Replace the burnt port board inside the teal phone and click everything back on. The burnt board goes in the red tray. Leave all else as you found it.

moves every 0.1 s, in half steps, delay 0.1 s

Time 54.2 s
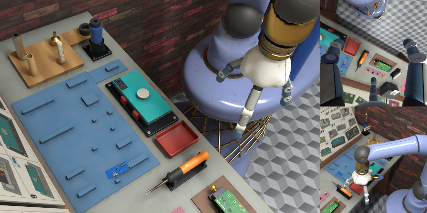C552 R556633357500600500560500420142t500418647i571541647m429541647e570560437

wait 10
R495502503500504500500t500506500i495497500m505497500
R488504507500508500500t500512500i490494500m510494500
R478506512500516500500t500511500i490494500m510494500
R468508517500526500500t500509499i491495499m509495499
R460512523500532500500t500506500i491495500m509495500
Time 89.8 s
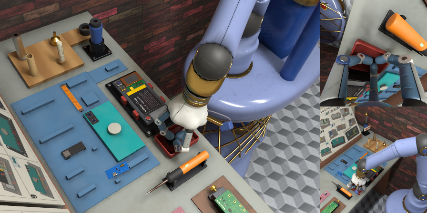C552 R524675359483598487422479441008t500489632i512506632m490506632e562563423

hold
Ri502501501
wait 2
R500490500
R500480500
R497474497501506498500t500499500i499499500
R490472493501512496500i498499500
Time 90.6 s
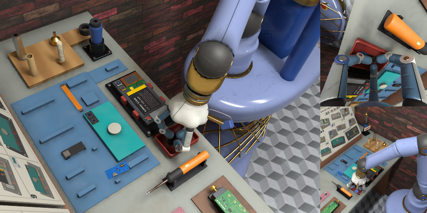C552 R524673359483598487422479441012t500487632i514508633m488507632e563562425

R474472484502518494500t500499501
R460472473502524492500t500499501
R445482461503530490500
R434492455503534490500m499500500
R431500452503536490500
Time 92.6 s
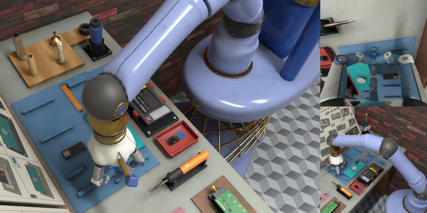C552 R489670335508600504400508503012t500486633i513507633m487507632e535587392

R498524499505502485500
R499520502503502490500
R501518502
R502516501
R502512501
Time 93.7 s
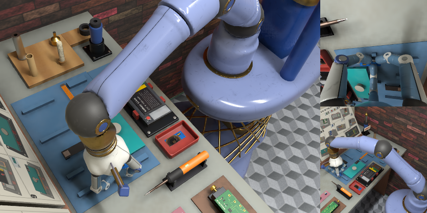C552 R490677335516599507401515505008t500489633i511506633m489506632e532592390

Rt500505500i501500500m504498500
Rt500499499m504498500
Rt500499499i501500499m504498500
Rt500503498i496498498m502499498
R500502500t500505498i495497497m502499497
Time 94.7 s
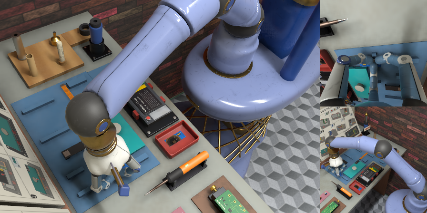C552 R490676335516599507401515505005t500490633i511507633m493504632e532592390

R500496500
R500490500
R501480502m501499499
R503470505499498502500i496497498
R511460518499496504500
R523458536496494505500
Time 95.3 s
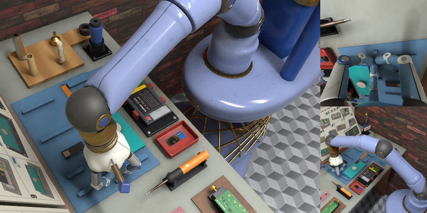C552 R490672336515599506401514504005t500490633i510507633m493504632e534588392

R537468557496492507500
R551482574496490507500
R558492584497490510500t500504497i496496497m502499499
R557496590497490510500
R557498588495490509500
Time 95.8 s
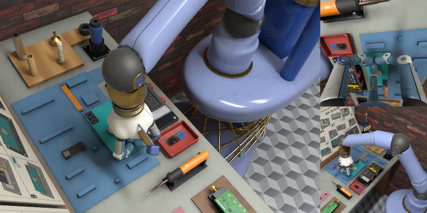C552 R502666354507600503400507496004t500491633i510507633m492505632e548570411

R554500583496490507500
R546506570498492506500m503498498
R534512554501494504500
R521514534501496502500
R512514516i496497497m502499498
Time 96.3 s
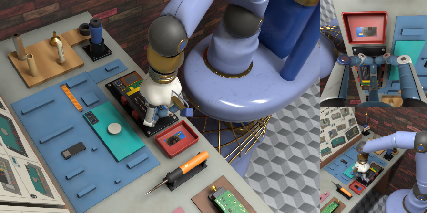C552 R514668373500600500401500488004t500491633i510506633m492505633e559563426

R503510505500500500500t500503498m502499499
hold
R500500500
hold
hold
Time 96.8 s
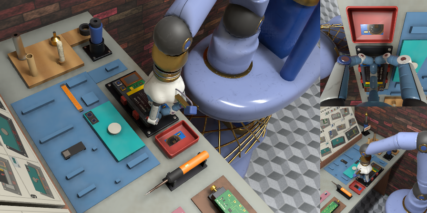C552 R515670374500600499401500488004t500491633i510506633m492505633e559563426

R499504498
R497508495501498498500
R499508496
R500506500
R499506502
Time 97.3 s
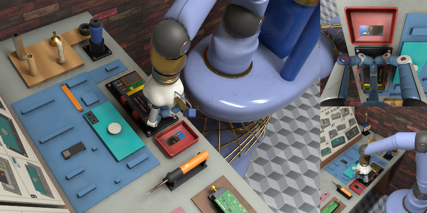C552 R515671373501600500401501487005t500491633i510506633m492505633e558563425

R497506503
R496506507
R495506509
R498504506t500504498m503498498
R503504505
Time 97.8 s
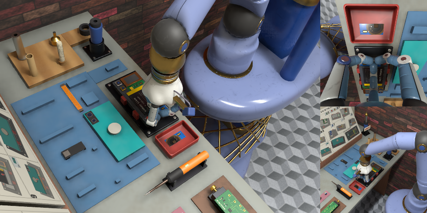C552 R514671374501600499401501487005t500491633i510506632m492505633e558563425

R505504506
R507506506
R501506502
R500506500
R498506499
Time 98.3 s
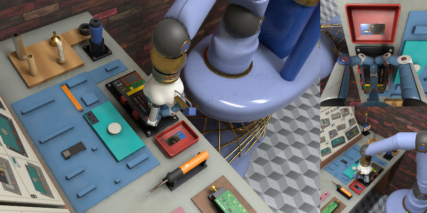C552 R515671374501600499401501487005t500491633i510507633m492505633e558563425

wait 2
R498504499t500502498i496498498m502499499
Rt500501500i499499500m501500500
Rt500499500i501500500m499500500
Ri501501500m499501500
Rt500498500i502501500m498501500
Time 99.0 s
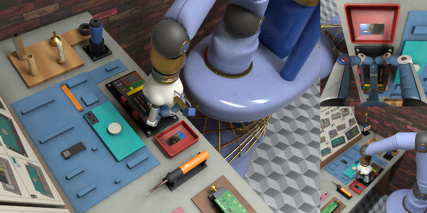C552 R514672374501600500401501487006t500490632i511507632m492505632e558563425

Rt500497500i503502500m497502500
Rt500496501m496502501
Ri503502501m496503502
Rt500497501
Rm496503502
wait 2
R499494502
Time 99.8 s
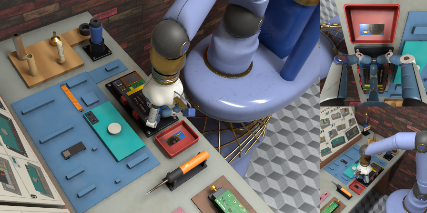C552 R514672374501600500401501487013t500486632i514509632m489507631e558563425

R499488502500498500500t500495501i504502501m493504503
R500486500500492500500t500493500i505503500m492504501
R500488500500482500500t500495500i503501500m496502500
R500490500500472500500
R500488500500466500500
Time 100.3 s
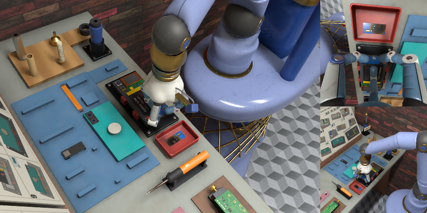C552 R514669374501600500402501478026t500479633i518511633m482511633e558563426

R500488500500464500500
R500488500502464501500
R500488500502464501500
R500490500500468500500
R500492500500476500500
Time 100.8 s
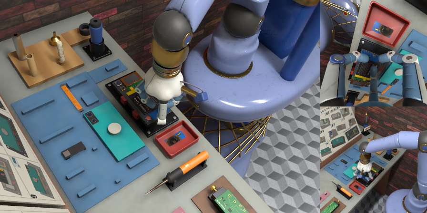C552 R514666374500600501415501447026t500479633i518510633m482511633e559562427

R500496500500486500500
R500498500500494500500
hold
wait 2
R493500502
R482500505
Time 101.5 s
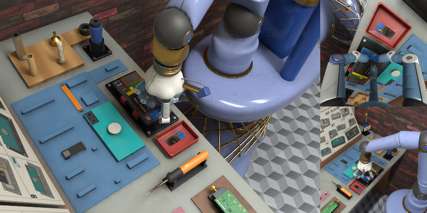C552 R514665374500600500420501440026t500479633i518510633m482511633e559562428

R464500508499500502500
R448500514
R430502519498500501500
R416502523497500503500
R407502524
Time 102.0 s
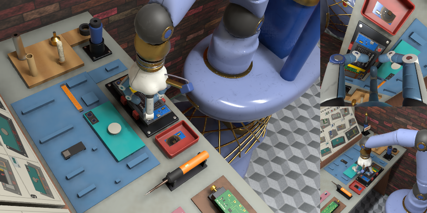C552 R503665377500600500420499440026t500479633i518510633m482511633e555563426

R403502525497500503500
R401502525496500505500
R403502525
R405502524499500504500
R410502523496500505500
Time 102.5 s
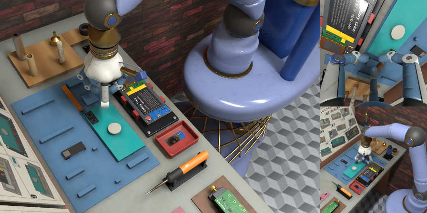C552 R475666384497600497420496440026t500479633i518510633m482511633e540569420

R425502521
R441502516
R459502511499500504500
R475500507
R489498503
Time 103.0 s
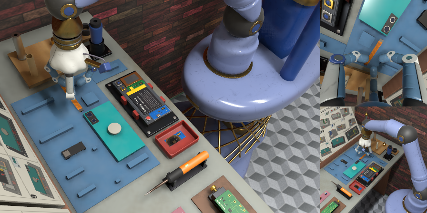C552 R458666388495600496421493440026t500479633i518510633m482511633e531574419

hold
hold
hold
R500508500
R499516498
R499530498
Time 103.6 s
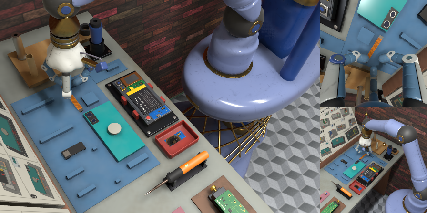C552 R457667388494600496421493440026t500479633i518510633m482511633e530575419

R498542499
R500540500
R500530500
R500520500
R500514500
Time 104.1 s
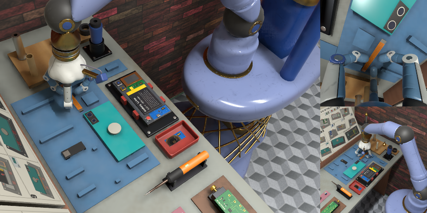C552 R457676388494600496421493439026t500479633i518510633m482511633e528577417

hold
hold
Rt500503501i497499500m503498500
Rt500505501i495497500m505497500
Rm505497499
Rt500504500i495497500m505497499
